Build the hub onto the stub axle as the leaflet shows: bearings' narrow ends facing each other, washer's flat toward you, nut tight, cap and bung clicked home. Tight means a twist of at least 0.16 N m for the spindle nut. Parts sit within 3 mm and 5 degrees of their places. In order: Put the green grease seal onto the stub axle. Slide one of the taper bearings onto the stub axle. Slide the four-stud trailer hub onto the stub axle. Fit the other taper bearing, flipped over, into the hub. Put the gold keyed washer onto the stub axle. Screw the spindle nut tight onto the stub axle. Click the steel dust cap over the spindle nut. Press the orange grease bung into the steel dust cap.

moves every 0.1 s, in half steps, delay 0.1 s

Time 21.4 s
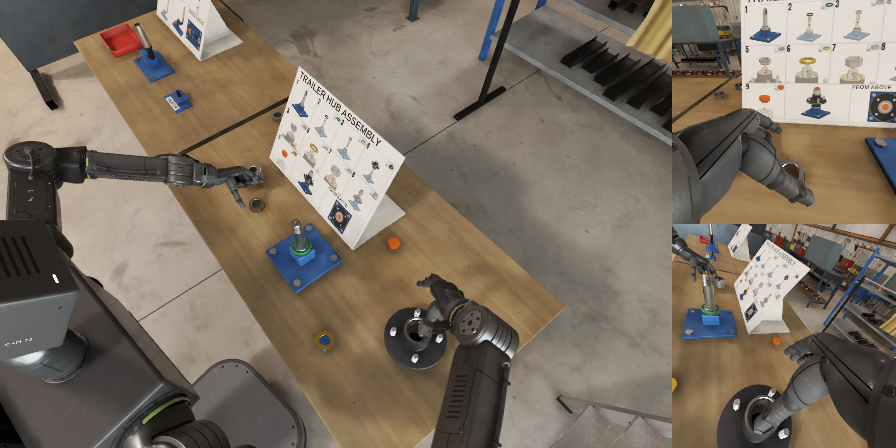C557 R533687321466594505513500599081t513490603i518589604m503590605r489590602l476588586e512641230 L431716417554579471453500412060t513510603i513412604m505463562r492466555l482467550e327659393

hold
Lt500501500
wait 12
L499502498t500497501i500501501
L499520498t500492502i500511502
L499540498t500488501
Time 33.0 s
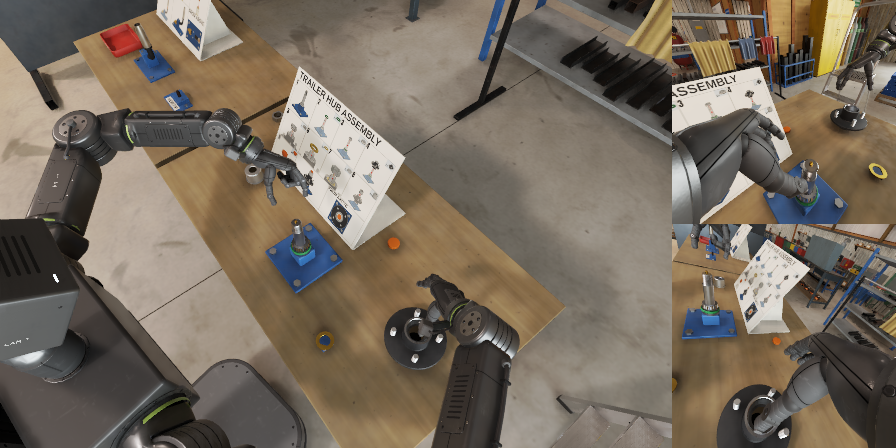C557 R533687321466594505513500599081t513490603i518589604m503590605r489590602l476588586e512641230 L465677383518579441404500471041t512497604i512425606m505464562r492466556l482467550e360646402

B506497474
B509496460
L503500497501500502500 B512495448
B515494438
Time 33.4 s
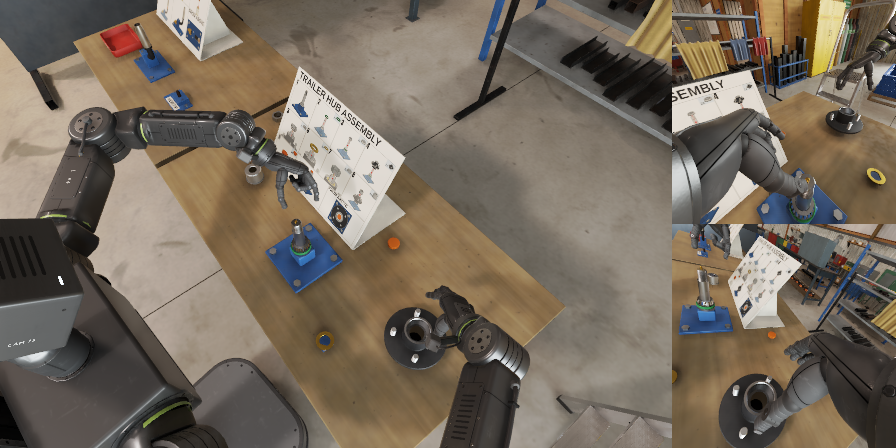C557 R539687310467594508521500598081t513490603i518589604m503590605r489590602l476588586e510641219 L476677378513579440402500479041t512497604i512425606m505464562r492466556l482467550e376646405

L499498498 B516493430
B517492425
B518491422
B519492421
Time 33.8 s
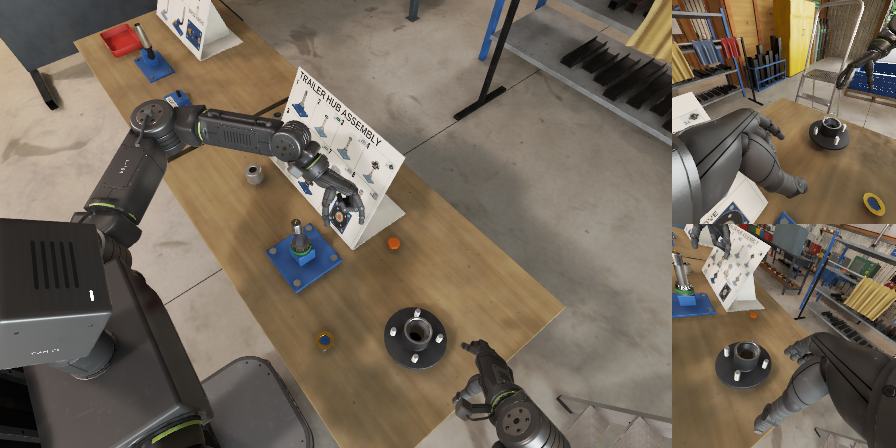C557 R549687285468594513538500592081t513490603i518589604m503590605r489590602l476588586e504641203 L499677363502579438400499496041t512497604i512425606m505464562r492466556l482467550e402646408

B518492423
B517493428
B515493436
B513494445
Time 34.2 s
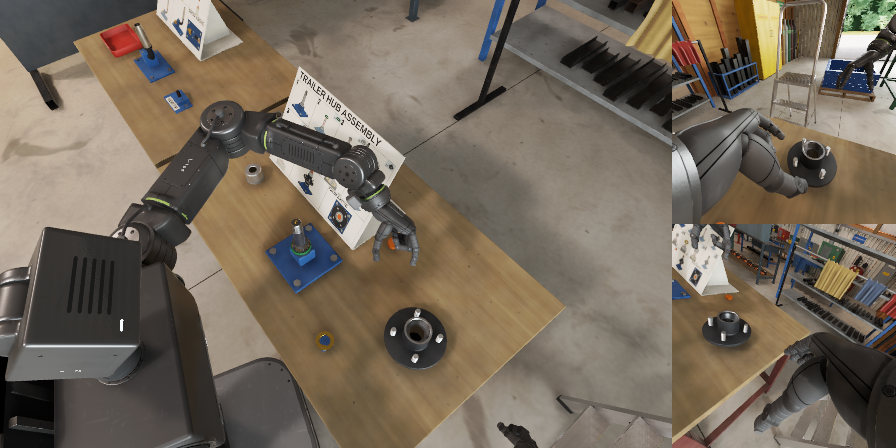C557 R555687249473594521559500580081t513490603i518589604m503590605r489590602l476588586e490641178 L525677337487579440402499521041t512497604i512425606m505464562r492466556l482467550e445646403

B510495457
B507497470
B503499484
hold
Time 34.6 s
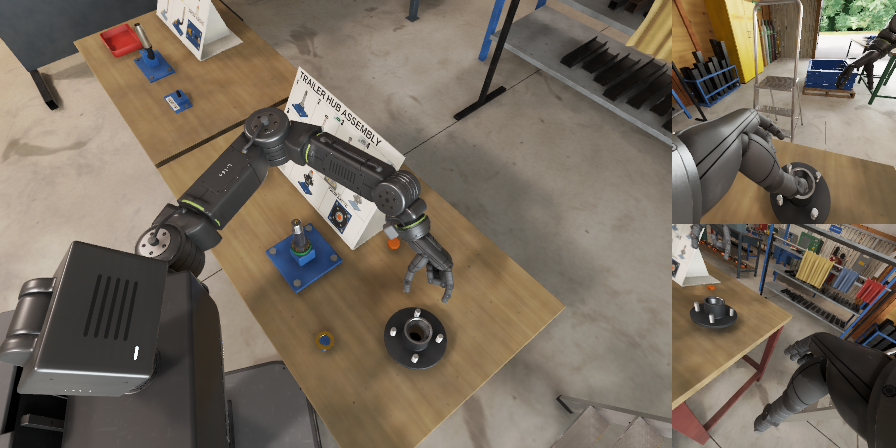C557 R554687233475594524568500574081t513490603i518589604m503590605r489590602l476588586e484641171 L535677323480579442405499531041t512497604i512425606m505464562r492466556l482467550e459646399

hold
hold
hold
hold
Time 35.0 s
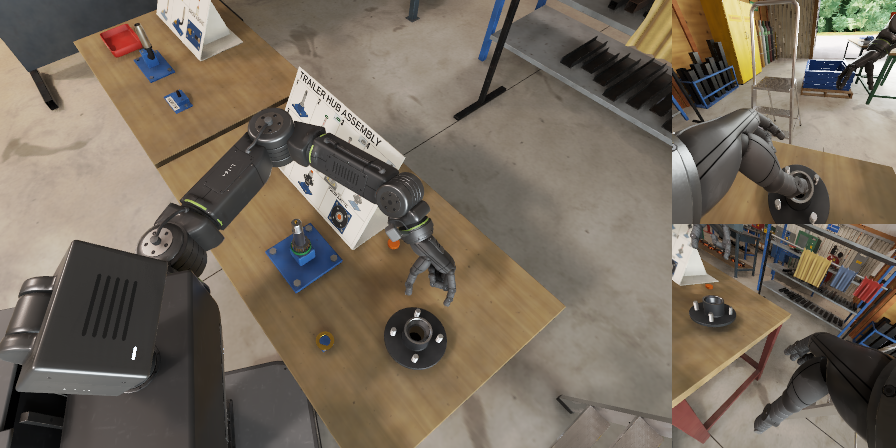C557 R554687232475594524568500573081t513490603i518589604m503590605r489590602l476588586e484641171 L535677322480579442405499532041t512497604i512425606m505464562r492466556l482467550e460646399

Li501499500m500500501
Lt500503500i502495500m499499511
Lt500508500i505490500m499488530
Lt500512499i505489499m499463540
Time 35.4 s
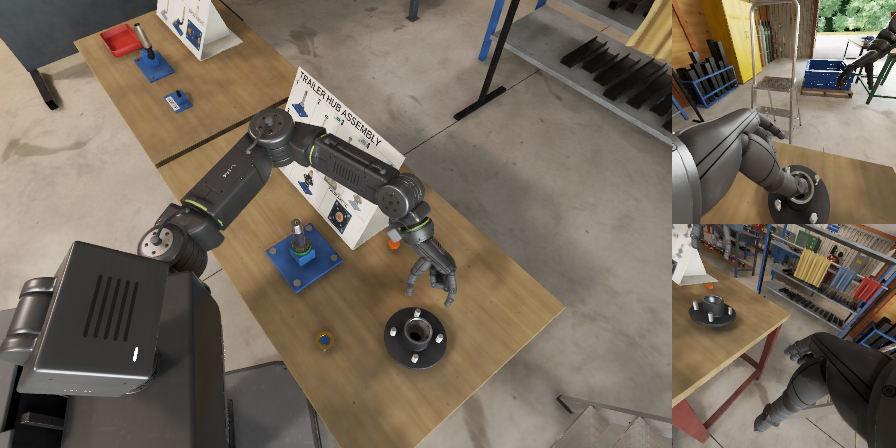C557 R554687232475594524568500573081t513490603i518589604m503590605r489590602l476588586e484641171 L535677322480579442405499532043t512499604i514422606m505464568r492466556l482467550e460646399

Lt500510499i505492499m501454531
Li503496499m501458514
Lm501478501
Lm500489500
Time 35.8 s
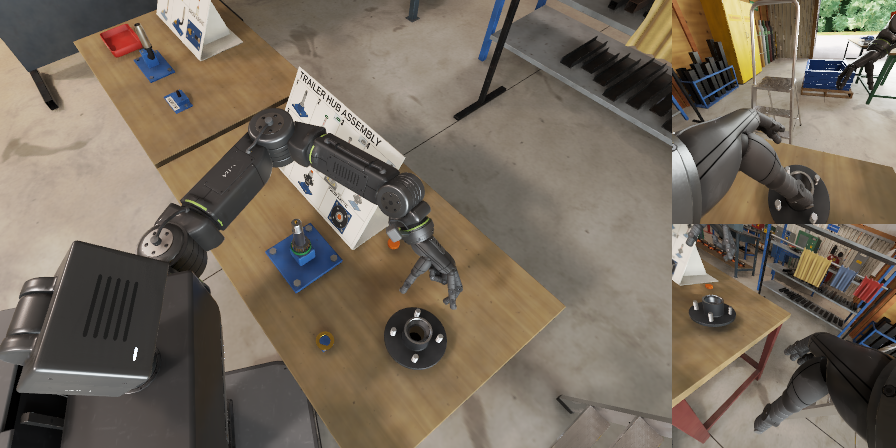C557 R554687232475594524568500573081t513490603i518589604m503590605r489590602l476588586e484641171 L535677322480579442405499532081t512510603i519412605m505417606r492466556l482467550e460646399

Lm500496500
hold
Ri501500500r500491501l500498501
Rm501500500r500464495l502480506
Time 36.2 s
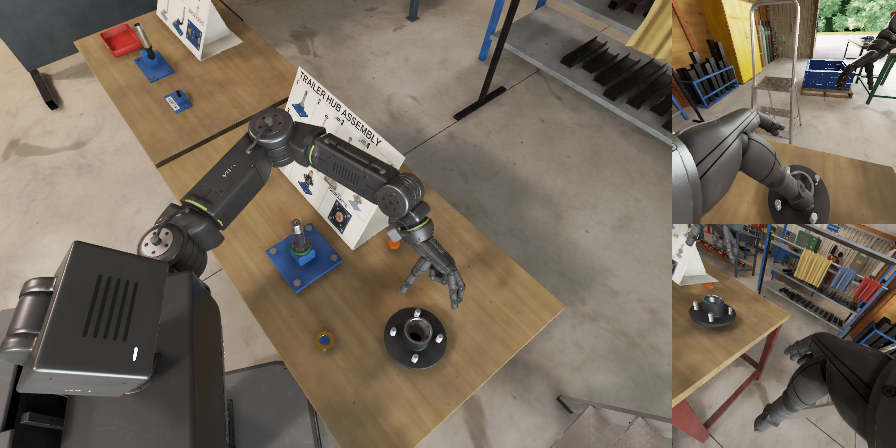C557 R554687232475594524568500573081t513490603i518589604m503590605r490588602l476587586e484641171 L535677322480579442405499532081t512510603i520411604m505410605r492466556l482467550e460646399

Ri502500500m502500500r502446473l505455497
Rr502455456l506448474
Rl504466460
Rr501496480l502488467
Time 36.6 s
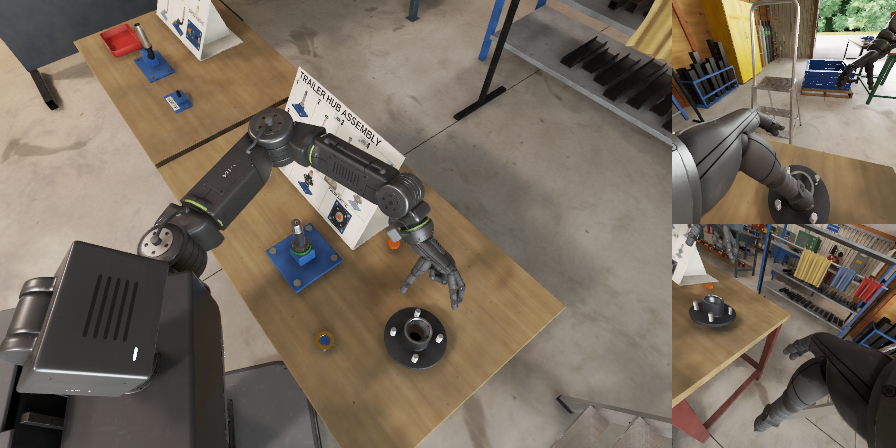C557 R554687232475594524568500573081t513490603i520589604m505590605r491533564l482532566e484641171 L535677322480579442405499532081t512510603i520411604m505410605r492466556l482467550e460646399

Rl500499487
Ri500499500r500501495l500501495
R496502512498506507500t500506501i500491501m500494500 L495506504497492505500t500495501i500506501m500506500
R495510529497518516500t500511501i500486501m500488500 L491516511496482514500t500489501i500511501m500512500
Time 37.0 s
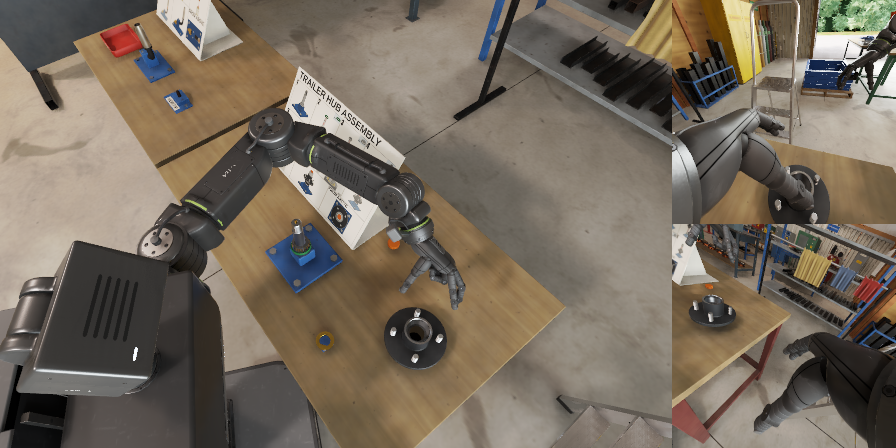C557 R554687232475594524569500573081t513490604i520586605m505589605r492534556l482533550e484640171 L535677322480579442405499531081t512509604i520412605m505412605r492466556l482467550e460646399

R492518551494530527500t500511501i500486501m500488500e527492523 L484530520494468525500t500486501i500512501m500512500
R491526568491542537500t500512500i500488500m500488500 L479540526490456535500t500488500i500511500m500512500
R490532583490550546500t500512500i500489500m500488500 L476548529489448544500t500489500i500511500m500512500
R488536590489554550500t500513500i500489500m500488500e554486556 L475554532489442548500t500488500i500511500m500512500
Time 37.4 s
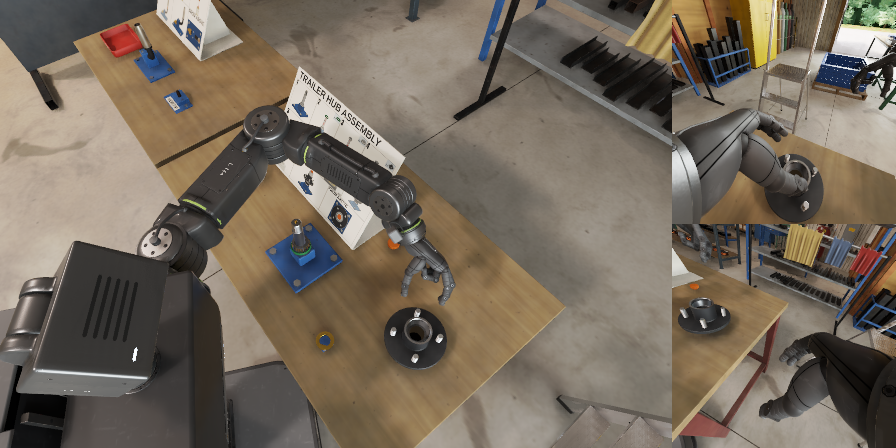C557 R553690240464590526579514560057t513503605i520571606m505575605r492534555l482533550e487639174 L533682325480573435402486514057t512495605i520426606m505425605r492466556l482467550e457646400

R487538595488558552500t500513500i500493500m500488500 L473558534487440551500t500487500i500511500m500512500
R487538595489560554500t500510500i500495500m500495500 L472560535487438551500t500498500i501500500m500501500
R487540595489560554500t500503500i500496500m500495500 L472560535487438551500t501494499i500503499m500503499r500500499e478498511
R485540595489560554500t500503500m500497500e556502580 L469560533487436551500t500499500i500504500m500503500r499500500e482496510
